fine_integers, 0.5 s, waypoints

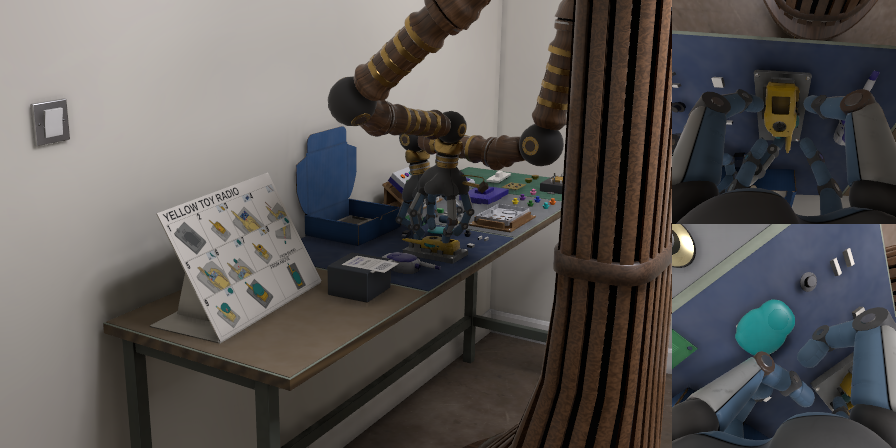R 496 -289 10, -26 2 -97, -19 98 7, 84, tips 0 35 122, 35 0 132, -1 139 161, -34 0 132. L 407 -147 72, 9 1 -100, -74 67 -6, 83, tips 0 51 179, 51 -1 179, 0 -51 178, -49 1 178. Base. Camera -669 1949 783, 53 -80 -28, -83 -56 -1
49589,-28860,981,2924,-28651,-704,8438,0,3467,12169,3454,29,13171,-118,13866,16125,-3380,5,13170,40705,-14728,7226,-12432,27908,-482,8299,0,5124,17857,5105,-98,17877,9,-5134,17844,-4924,117,17839,0,0,0

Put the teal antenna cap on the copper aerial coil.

49643,-28831,972,2936,-28652,-700,8563,0,3456,12178,3463,30,13163,-92,14026,15991,-3392,4,13163,40760,-14450,8026,-12424,27912,-469,8170,0,5029,17866,5058,-85,17890,9,-5151,17829,-5021,36,17848,-60,-19,-4
